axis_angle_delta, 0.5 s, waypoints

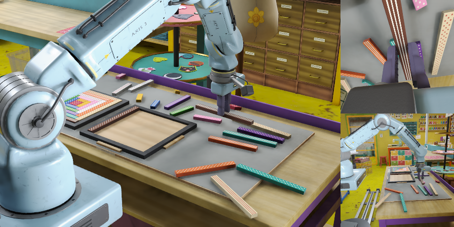R 648 -51 790, 1 -1 -100, 100 -6 1, 15. Base. Camera -446 -706 1352, 73 55 -41, 60 -80 -1

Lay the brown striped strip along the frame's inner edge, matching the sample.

position: -15.0 11.7 0.0; rotation: -0.46 0.04 0.89 2.3; gripper: 0.0
